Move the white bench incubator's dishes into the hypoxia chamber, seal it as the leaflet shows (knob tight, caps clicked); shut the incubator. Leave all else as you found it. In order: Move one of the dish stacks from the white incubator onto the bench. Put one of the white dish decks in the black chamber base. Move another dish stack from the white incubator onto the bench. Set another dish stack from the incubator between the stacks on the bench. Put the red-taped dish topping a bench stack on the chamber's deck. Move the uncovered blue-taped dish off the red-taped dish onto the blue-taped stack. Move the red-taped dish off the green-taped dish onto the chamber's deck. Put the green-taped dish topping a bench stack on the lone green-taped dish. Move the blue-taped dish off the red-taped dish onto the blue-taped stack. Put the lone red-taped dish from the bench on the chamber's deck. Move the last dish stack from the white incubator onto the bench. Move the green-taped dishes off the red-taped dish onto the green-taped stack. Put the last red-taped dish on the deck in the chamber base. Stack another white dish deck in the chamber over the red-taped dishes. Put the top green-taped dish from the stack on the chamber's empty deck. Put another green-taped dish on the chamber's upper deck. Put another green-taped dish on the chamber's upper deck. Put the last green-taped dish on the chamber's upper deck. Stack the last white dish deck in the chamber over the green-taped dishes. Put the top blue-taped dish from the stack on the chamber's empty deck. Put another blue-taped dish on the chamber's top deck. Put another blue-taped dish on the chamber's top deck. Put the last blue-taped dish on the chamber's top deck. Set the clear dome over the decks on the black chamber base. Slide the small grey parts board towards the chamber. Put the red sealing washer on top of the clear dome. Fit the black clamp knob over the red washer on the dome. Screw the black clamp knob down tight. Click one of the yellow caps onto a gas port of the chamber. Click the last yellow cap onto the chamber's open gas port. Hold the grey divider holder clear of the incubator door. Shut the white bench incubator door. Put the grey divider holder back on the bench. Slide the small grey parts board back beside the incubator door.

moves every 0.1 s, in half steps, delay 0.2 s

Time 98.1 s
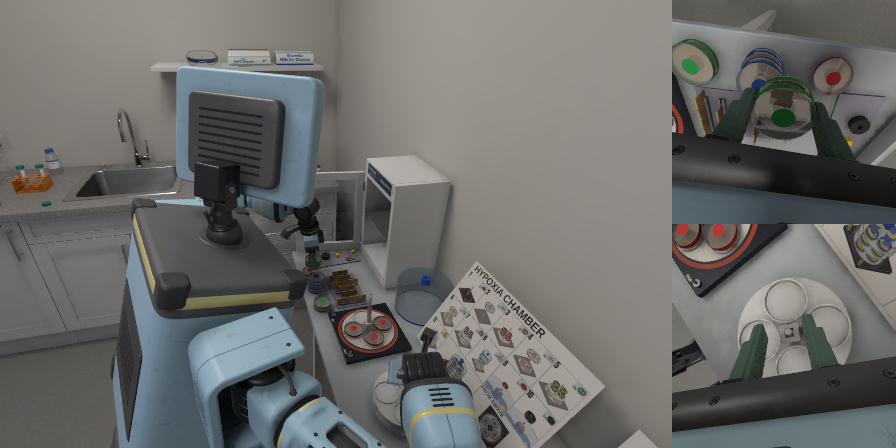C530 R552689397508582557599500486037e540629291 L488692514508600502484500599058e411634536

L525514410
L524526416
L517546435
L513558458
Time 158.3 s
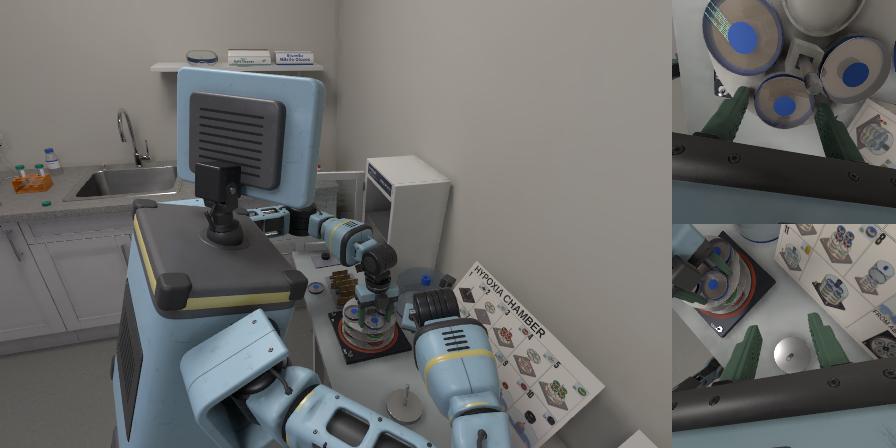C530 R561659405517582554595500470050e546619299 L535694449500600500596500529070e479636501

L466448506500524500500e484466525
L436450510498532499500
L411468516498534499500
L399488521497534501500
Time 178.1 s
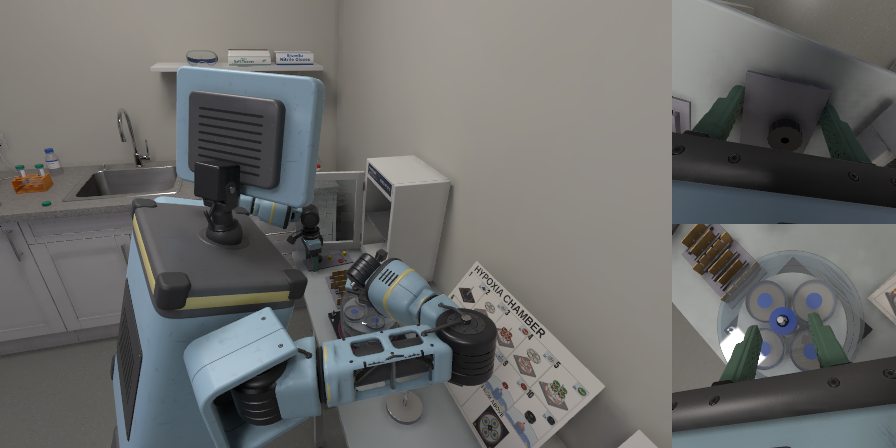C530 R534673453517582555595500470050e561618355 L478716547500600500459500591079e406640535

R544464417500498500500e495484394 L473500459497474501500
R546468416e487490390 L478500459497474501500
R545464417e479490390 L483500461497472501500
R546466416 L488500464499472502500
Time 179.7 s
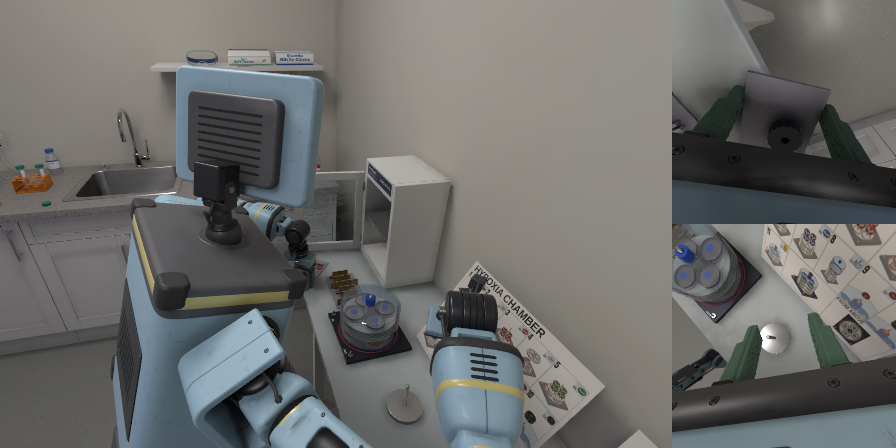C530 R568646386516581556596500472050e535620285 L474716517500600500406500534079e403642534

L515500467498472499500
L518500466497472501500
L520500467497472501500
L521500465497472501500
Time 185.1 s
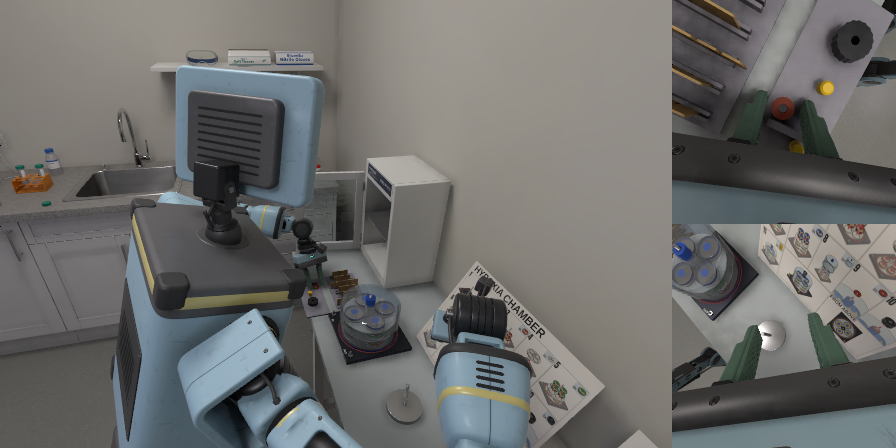C530 R569645385517581556596500471050e535621285 L488714512521591463414499449036e402647533

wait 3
L501500498
L501500498501500498484
hold
hold
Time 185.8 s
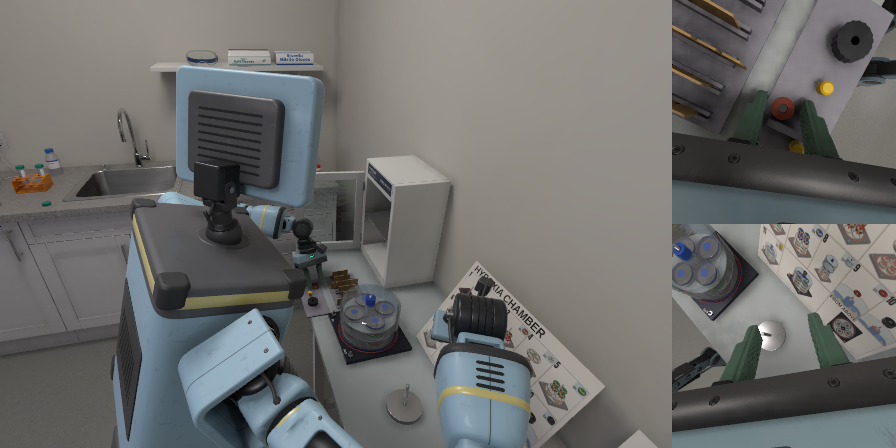C530 R569645385517581556596500471050e535621285 L489714512521591464414500449036e402647533

L500500500
hold
hold
L503480495500504500500
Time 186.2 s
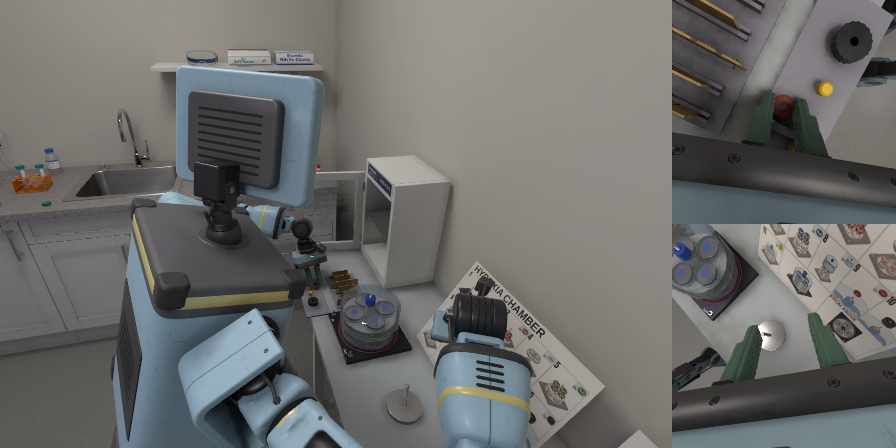C530 R569645385517581556596500471050e535621285 L489714511522591464414500449021e402647533

L508456488500510500500
L522436473500516500500
L535424454500520500500
L541418446500522500500
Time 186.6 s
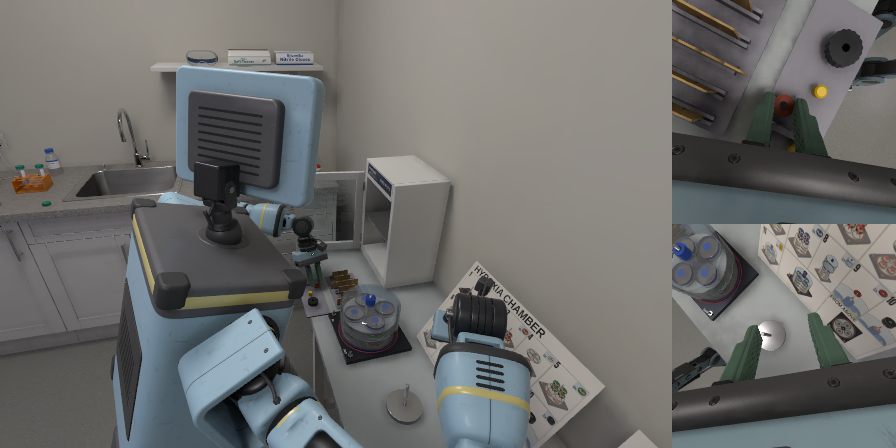C530 R569645385517581556596500471050e535621285 L491706509520591462411500454021e404646534

L541416446500522500500
L542416444499522502500
L544418443500524500500e581478496
L549426437500524500500
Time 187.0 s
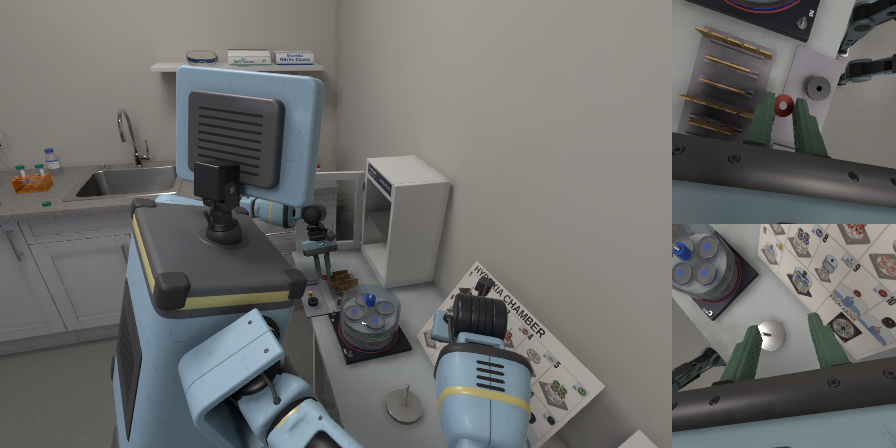C530 R569645385517581556596500471050e535621285 L500688497513591460405500469021e418644534

L554438432500524500500
L560456424500524500500
L564468420500524500500
L568484417500524500500
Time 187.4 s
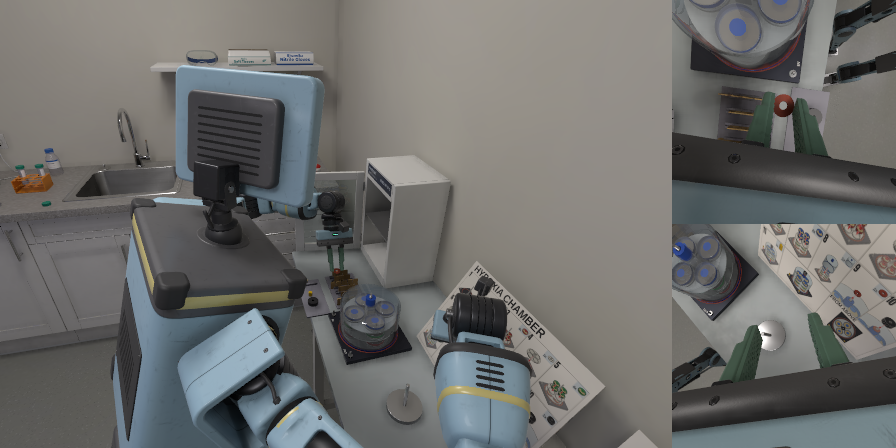C530 R569645385517581556596500471050e535620285 L512675483506591458401500487021e438640531

L568494417500522500500
L563500421500520500500e587490446
L556502429501518498500
L537512453501512498500
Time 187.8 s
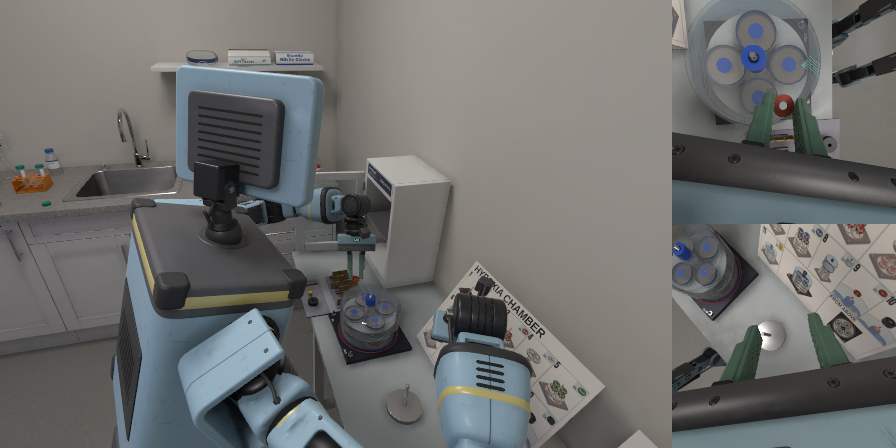C530 R569645385517582556596500471050e535620285 L525672467499590457400500502021e460639520

L519522478
L507518494
hold
hold
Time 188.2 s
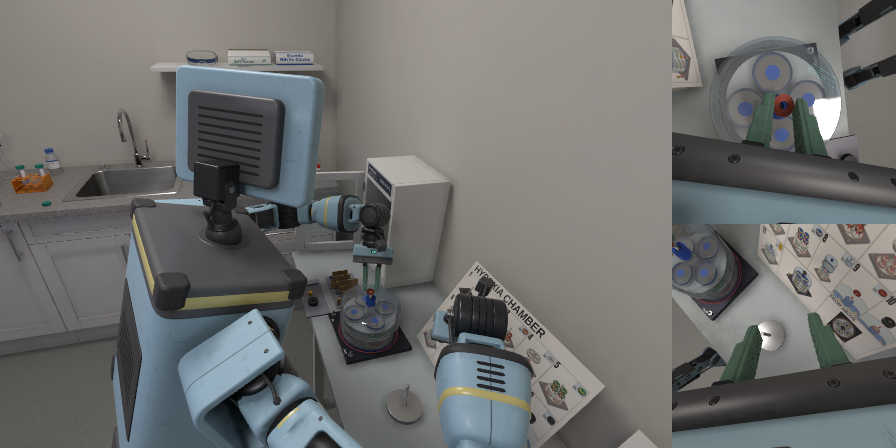C530 R569645385517581556596500471050e535620285 L532676459496591458400500509021e466640514

hold
L499500502
L499500506
L500500509
L501500507
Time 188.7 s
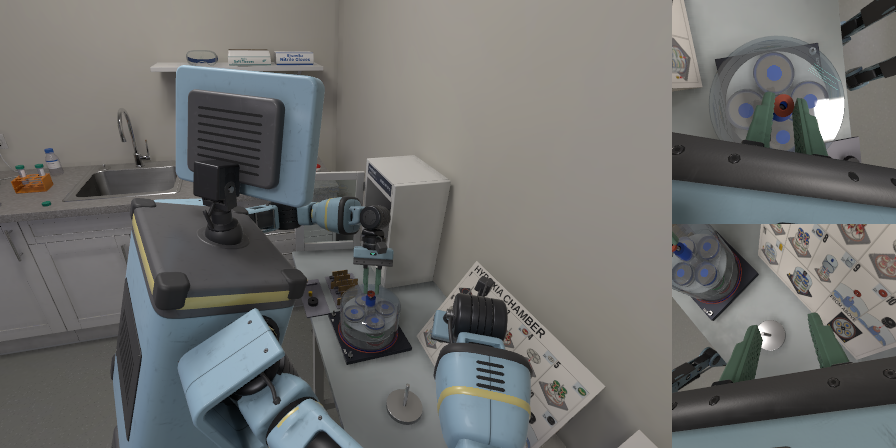C530 R569645385517581556596500471050e535620285 L532676459496591458400500509021e466640514

L500500504500502500500
hold
hold
hold
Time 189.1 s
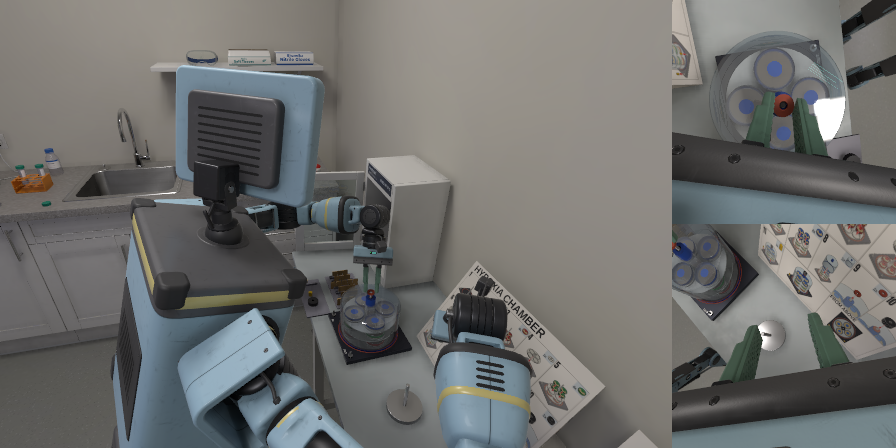C530 R569645385517581556596500471050e535620285 L532676460496591458400500510021e466640514

hold
L501502498
hold
L503506499
L502508501
L500510500
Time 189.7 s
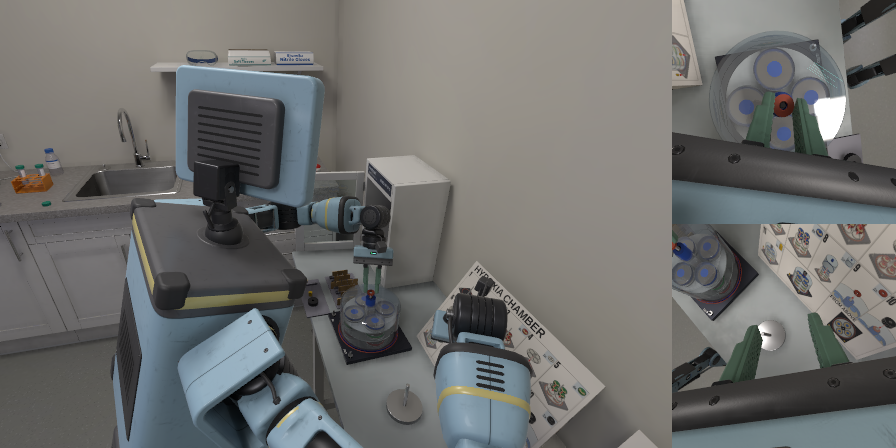C530 R569645385517581556596500471050e535620285 L532677460496591458401500510021e466640514

L500510500
L500510500
L500510500
L500510500
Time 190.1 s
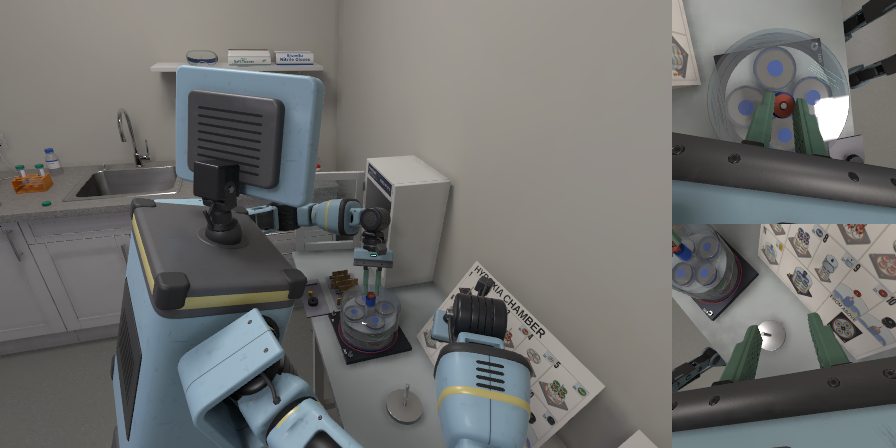C530 R569645385517581556596500471050e535620285 L532678460496591458401500510021e466641514

L500510500
L500508500
L500510500
L500500500
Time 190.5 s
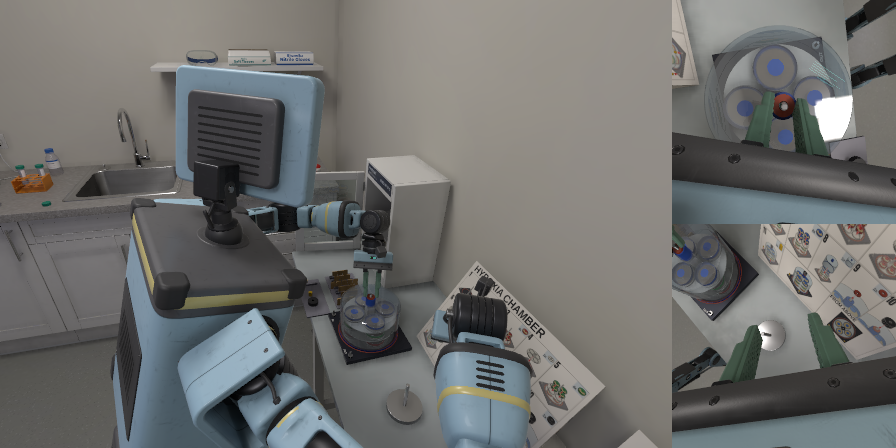C530 R569645385517581556596500471050e535620285 L532680460496591458401500510022e466642514

hold
hold
hold
hold
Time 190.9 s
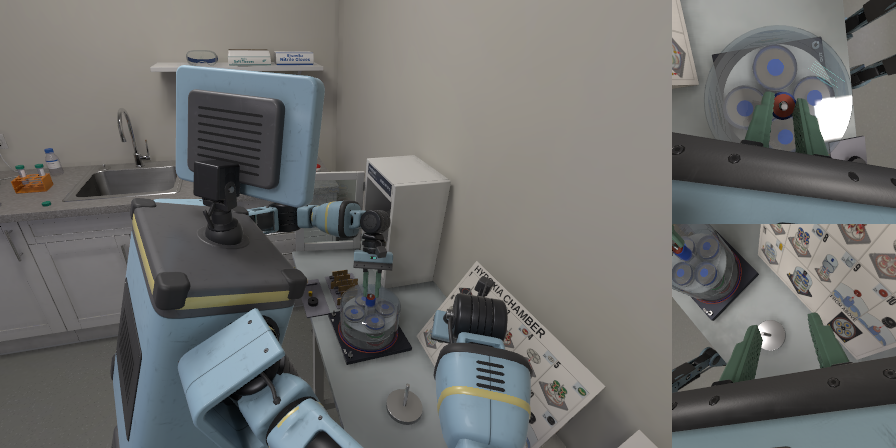C530 R569645385517581556596500471050e535620285 L532680460496591458401500510022e466642514

hold
L500500500500500500513
hold
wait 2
L500496500
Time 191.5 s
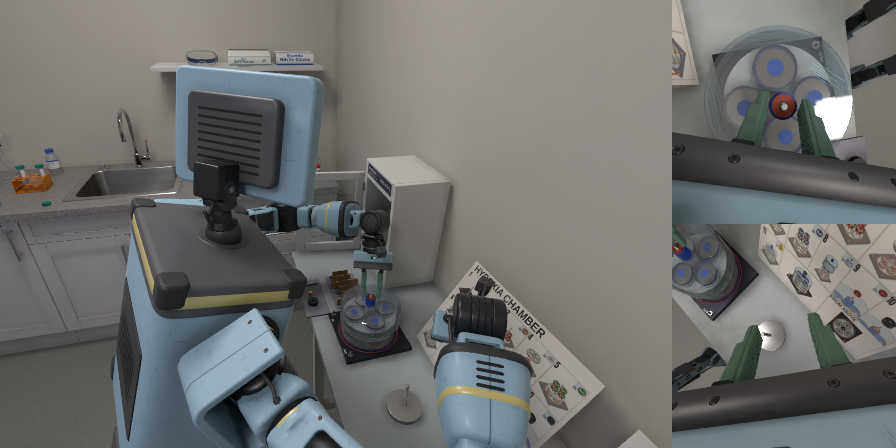C530 R569645385517581556596500471050e535620285 L532680460496591458401500510035e466642514

L496480503504498500500
L487468509509496500505
L461478526512496499500
L435494545513496500500
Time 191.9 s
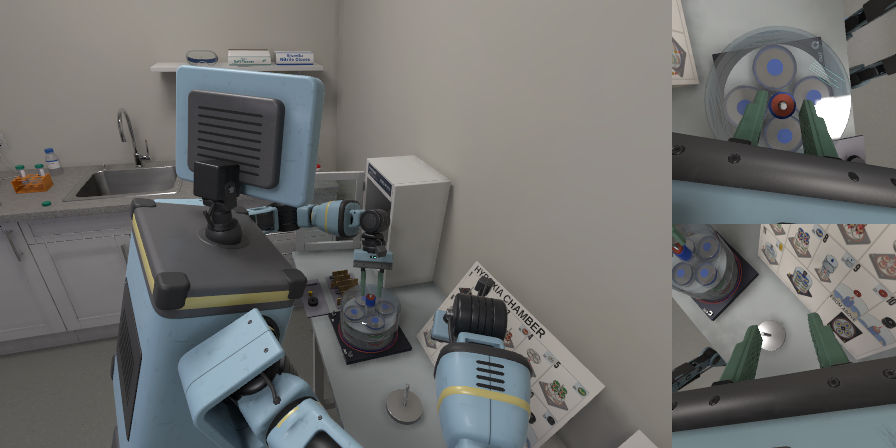C530 R569645385517581556596500471050e535620285 L532677461496592460400500509035e465639515

L419504555516494499500
L418510557518494500505
L420524553518494500500
L425538551518494500500e426500536
